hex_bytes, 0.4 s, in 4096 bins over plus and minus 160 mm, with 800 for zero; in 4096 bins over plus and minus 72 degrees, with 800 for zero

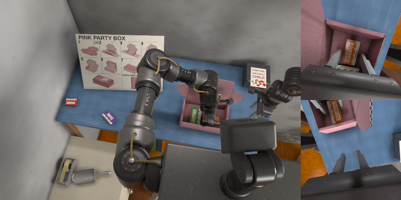R 437 1084 492, -20 98 4, 22 0 98, 34. L 262 1150 498, 22 97 -5, -21 0 -98, 57. Base. Camera 1194, -3 89 46, 100 3 0

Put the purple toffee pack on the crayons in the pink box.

800800800800800800AFB50F8164D58008008007AB800800800
